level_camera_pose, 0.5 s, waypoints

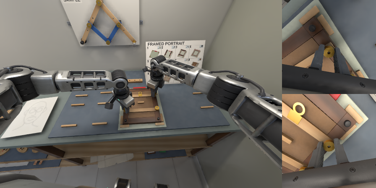R 81 466 425, 0 100 0, 55 0 84, 24. L -85 466 308, 0 100 0, -71 0 70, 22. Base. Head 6 48. Camera 526, 0 74 67, 100 0 0
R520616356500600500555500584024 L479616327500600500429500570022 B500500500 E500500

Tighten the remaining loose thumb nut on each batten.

R520616356500600500550500586034 L479616327500600500425500566037 E501500
